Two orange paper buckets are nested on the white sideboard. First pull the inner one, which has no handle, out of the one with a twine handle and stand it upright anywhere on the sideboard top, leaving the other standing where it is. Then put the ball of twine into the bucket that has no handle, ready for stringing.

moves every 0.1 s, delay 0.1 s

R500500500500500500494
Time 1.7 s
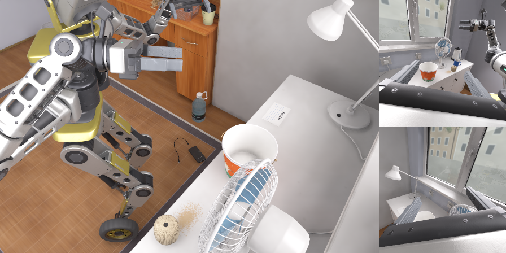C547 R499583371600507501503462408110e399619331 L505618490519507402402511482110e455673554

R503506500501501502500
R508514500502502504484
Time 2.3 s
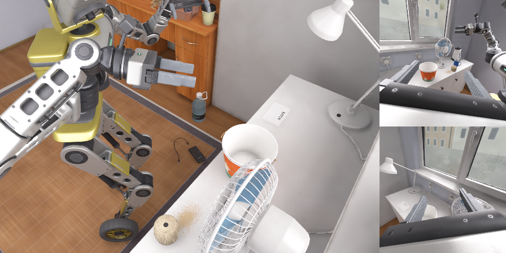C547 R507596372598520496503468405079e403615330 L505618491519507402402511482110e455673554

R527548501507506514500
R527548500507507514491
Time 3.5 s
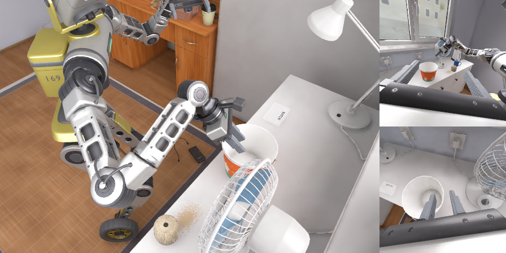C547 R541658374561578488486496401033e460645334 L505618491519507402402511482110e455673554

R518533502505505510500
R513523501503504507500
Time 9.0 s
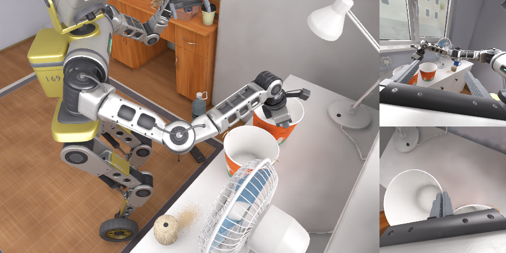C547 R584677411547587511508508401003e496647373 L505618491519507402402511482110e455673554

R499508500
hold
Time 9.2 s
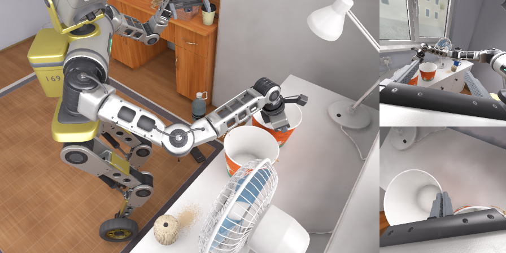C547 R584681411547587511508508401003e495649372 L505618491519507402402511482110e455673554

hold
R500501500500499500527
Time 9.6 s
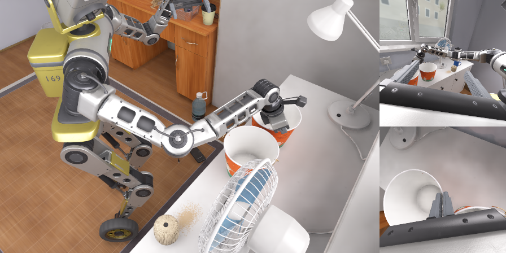C547 R584682411547587511509508401021e495649372 L505618491519507402402511482110e455673554

hold
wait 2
R500490500
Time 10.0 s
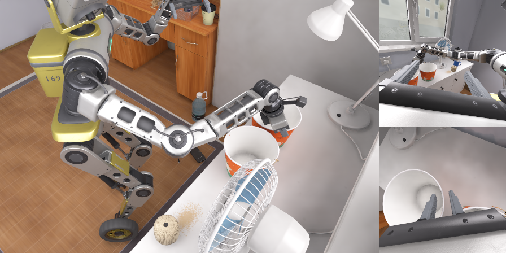C547 R584682411547587511509508401030e495649372 L505618491519507402402511482110e455673554

R497480498500501500505
R486475490500503500500
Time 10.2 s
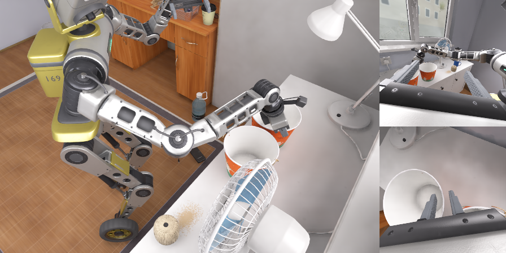C547 R584681411547587511509508401030e495649372 L505618490519507402402511482110e455673554

R474478482500504501510
R464488474499505501500
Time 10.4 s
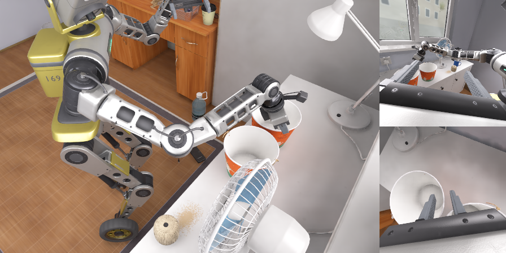C547 R581675409548587510507508401035e495647369 L505618491519507402402511482110e455673554

R458497471499506501507e473509463
R455502469499507501500
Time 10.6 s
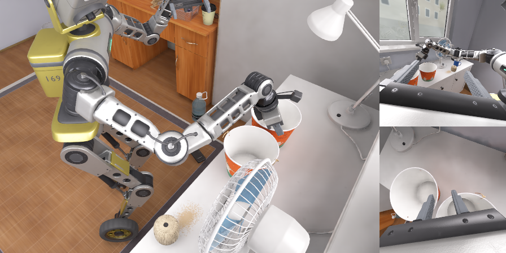C547 R574672404548587508504507400042e491648362 L505618491519507402402511482110e455673554

R454502469499507501507
R454503470499507502500
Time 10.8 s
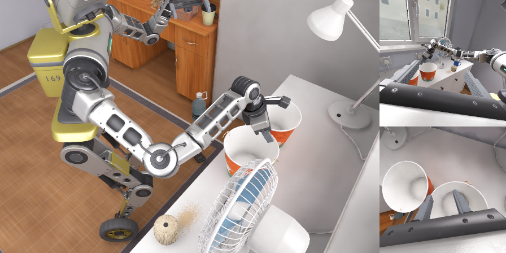C547 R564672397548588505499507400049e484650354 L505618491519507402402511482110e455673554

R455503470500507502507
R455504469499507502500
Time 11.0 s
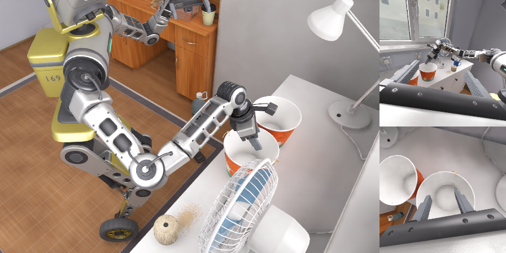C547 R554672391548588502493506400056e477649346 L505618491519507402402511482110e455673554

R455504469499507502507
R455505469499507501500
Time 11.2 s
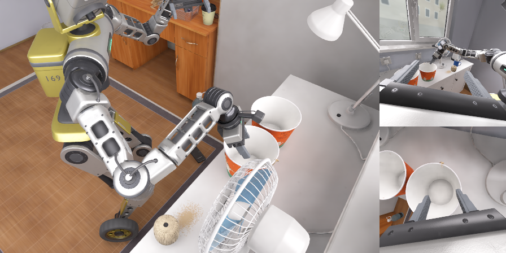C547 R545673384547588499488505401063e468647339 L505618491519507402402511482110e455673554

R455505469499507501507
R454506470499507501500
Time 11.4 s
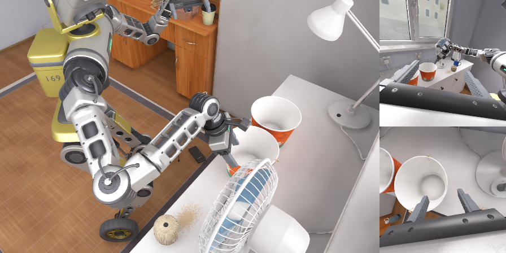C547 R535674377547588496483505402070e458642332 L505618491518507402402511482110e455673554

R455507470500507502506
R455508470500506502500
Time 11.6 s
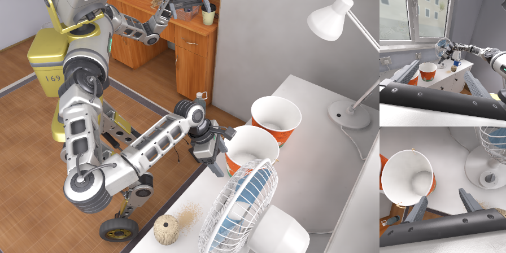C547 R526675370546588493478504403077e447633327 L505618490519507402402511482110e455673554

R456509470499506501507e450440505
R456510470499507501500
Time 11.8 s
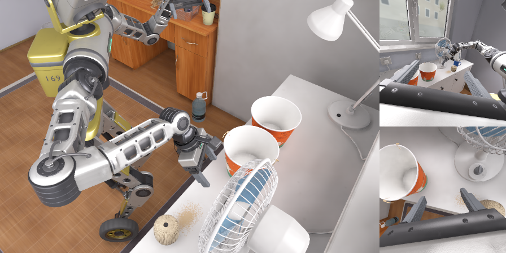C547 R516677364545589491473503404083e435618325 L505618491519507402402511482110e455673554

R456511470499507501505
R456513471499506501500
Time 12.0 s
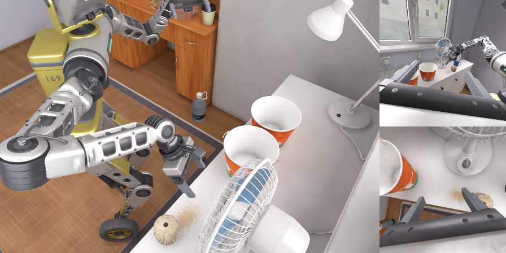C547 R507679357544589488468502405090e425607328 L505618491519507402402511482110e455673554

R457515472499506501505
R460516473499506501500
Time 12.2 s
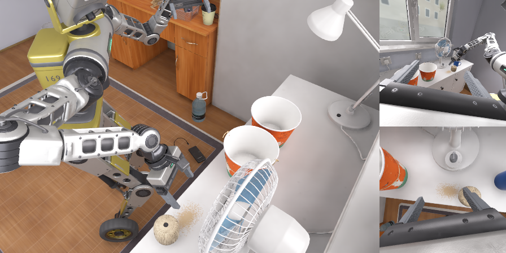C547 R497682351543589485464502407095e416599331 L505618491518507402402511482110e455673554

R464517476499506501500
R473514482500504501500
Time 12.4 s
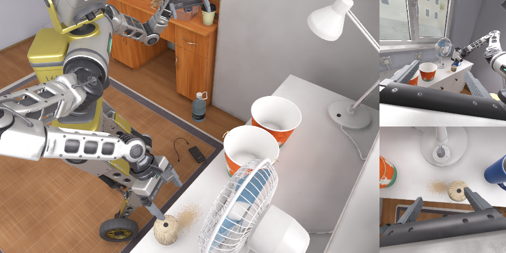C547 R490684346542589483460501408100e410595335 L505618491519507402402511482110e455673554

R482510488500503501500
R491505493
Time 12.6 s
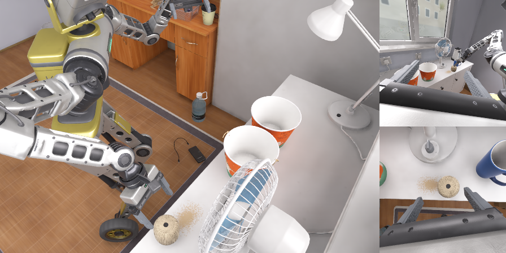C547 R482689341541589481456501410100e406593337 L505618491519507402402511482110e455673554

R497502498499501501503
hold
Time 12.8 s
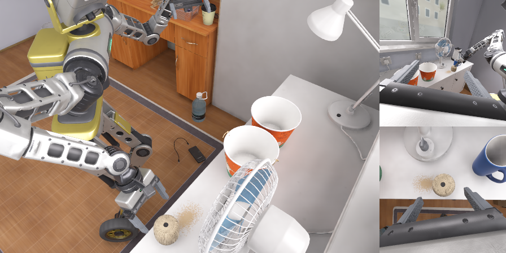C547 R480690339540589480455501411100e405593338 L505618491519507402402511482110e455673554

R501500501500500500500
hold
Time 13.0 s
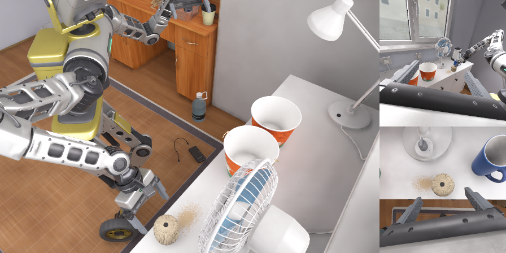C547 R480690339539590480455500411103e405593337 L505618491519507402402511482110e455673554

hold
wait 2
R502506498
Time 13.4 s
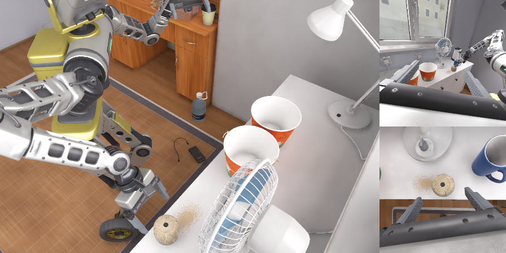C547 R480690339540590480455500411103e405593337 L505618491519507402402511482110e455673554

R505514496
R509523494
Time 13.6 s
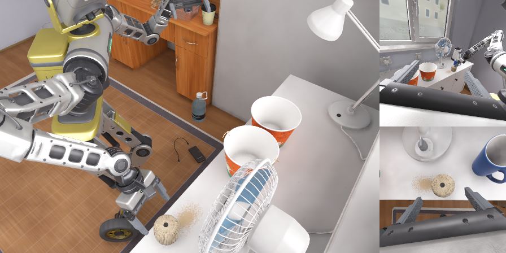C547 R480692338540590480455500411103e406594337 L505618491519507402402511482110e455673554

R511528493500500500497
R512530493
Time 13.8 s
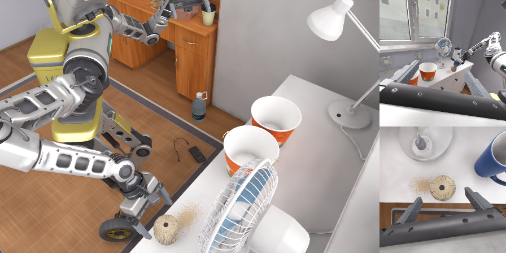C547 R483697337540590480455500411102e408598334 L505618491519507402402511482110e455673554

R511528493500500500492
R509521495
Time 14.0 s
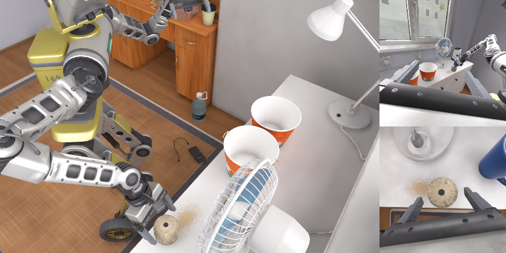C547 R485704336540590480455500411092e412604330 L505618491519507402402511482110e455673554

R506514497
R503507498
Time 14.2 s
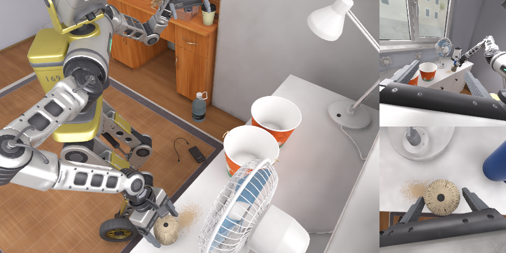C547 R487708335540590480455500411092e416608328 L505618490519507402402511482110e455673554

hold
hold
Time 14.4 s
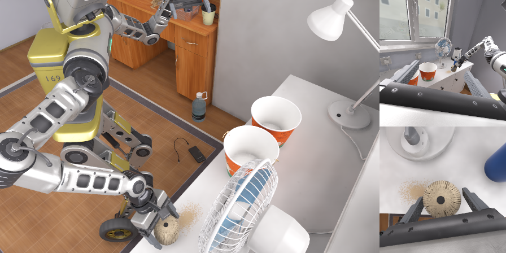C547 R488709334540590480455500411092e417610328 L505618491519507402402511482110e455673554

R500499500500500500466
hold
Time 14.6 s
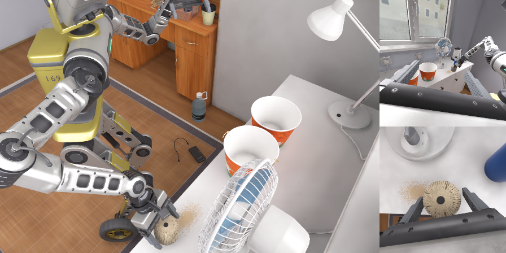C547 R488709334540590480455500411092e417610328 L505618491519507402402511482110e455673554

hold
hold
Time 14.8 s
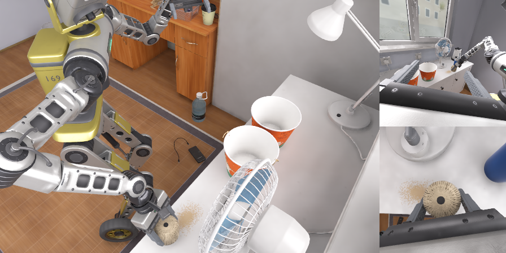C547 R488709334540590480455500411071e417609328 L505618491519507402402511482110e455673554

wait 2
R504492505500499500500
R509482510500498500500
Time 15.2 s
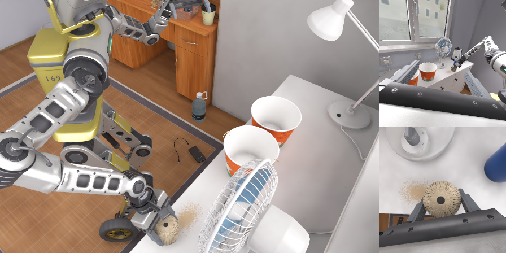C547 R488709334540590480455500411071e417609328 L505618490519507402402511482110e455673554

R516470516500497500500
R521462521500497500500
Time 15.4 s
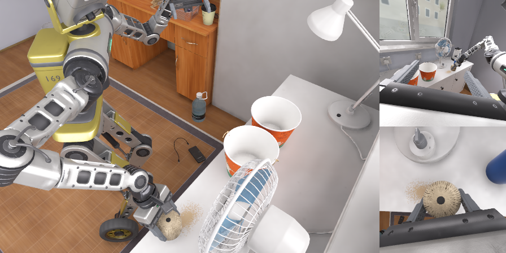C547 R490704337540590481457500410071e417608328 L505618490519507402402511482110e455673554

R523458524500496500500
R525457524500496500500
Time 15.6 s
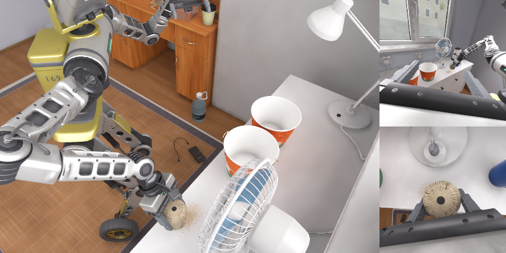C547 R495695342540590482459500409071e417607328 L505618490519507402402511482110e455673554

R526457525500496500500
R527458526500495500500
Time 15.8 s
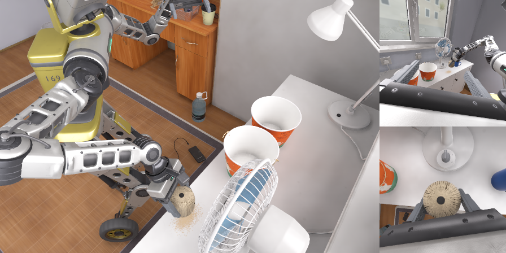C547 R500685348541590483461500408071e418607328 L505618491519507402402511482110e455673554

R529462529500495499500
R532468531500494499500
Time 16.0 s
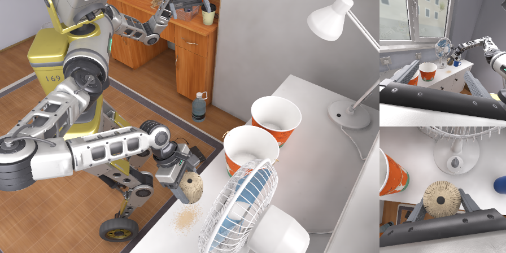C547 R505679352541590484464500407071e421610327 L505618490519507402402511482110e455673554

R535475534500493500500
R537482537500493500500
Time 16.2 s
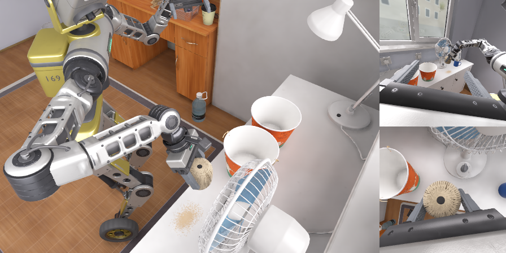C547 R513670361542590486470500405071e429616325 L505618491519507402402511482110e455673554

R539489539500493499500
R540495539500492499500e564543522
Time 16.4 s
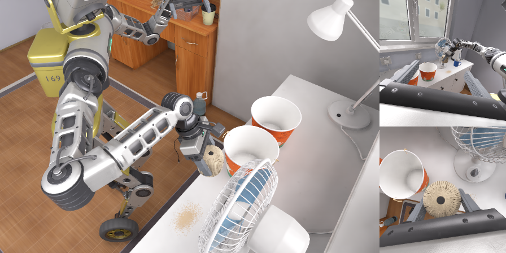C547 R521667369543590489475500403071e442627326 L505618490519507402402511482110e455673554

R540499540500491500500e558532527
R540501541500491500500
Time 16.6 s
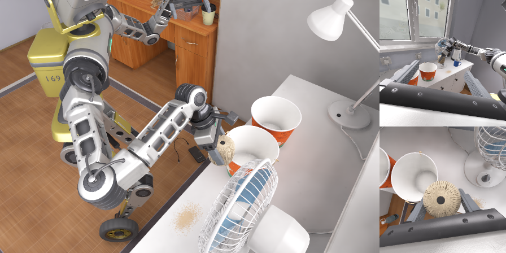C547 R528666375543590491479500402071e456637330 L505618490519507402402511482110e455673554

R540502541500491499500
R539501540500491499500
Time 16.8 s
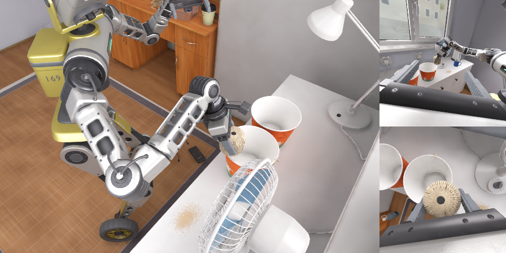C547 R538666387543590495488500401071e468643337 L505618490519507402402511482110e455673554

R539501540500492499500
R540501540500492499500
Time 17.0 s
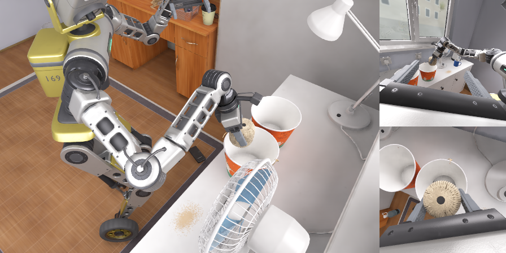C547 R547666395544590497494500400071e477645345 L505618490519507402402511482110e455673554

R540501540500491499500
R540501540500491499500
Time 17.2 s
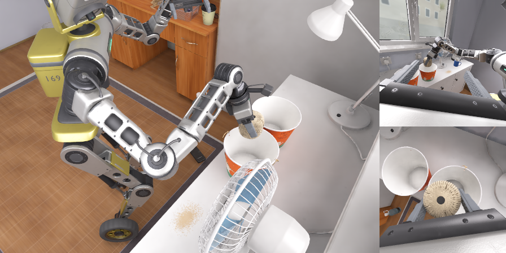C547 R555667404544590500500500400071e485646353 L505618491519507402402511482110e455673554

R539501540500491499500
R539501540501491499500
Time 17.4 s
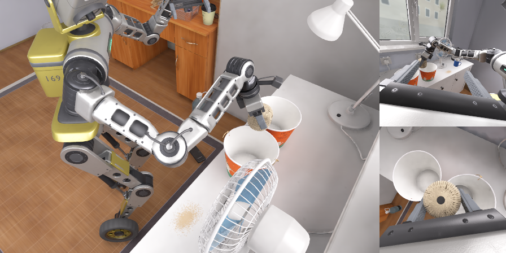C547 R561667411544590502506499400071e491646362 L505618490519507402402511482110e455673554

R538501538501492499500
R535501535500493499500
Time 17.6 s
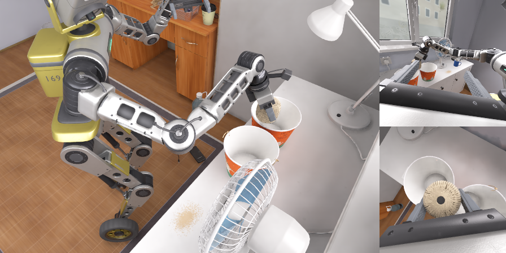C547 R572667422543590506514500401071e496644372 L505618490519507402402511482110e455673554

R527501526500494499500
R518500517501496499500
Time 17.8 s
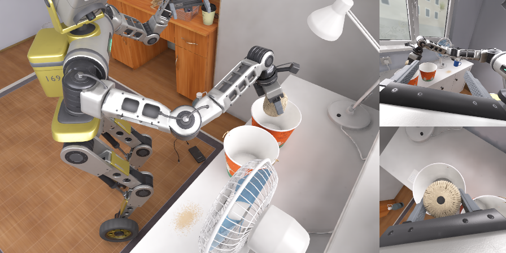C547 R579668429543590508519500402071e500641381 L505618491519507402402511482110e455673554

R510500507
R504500502
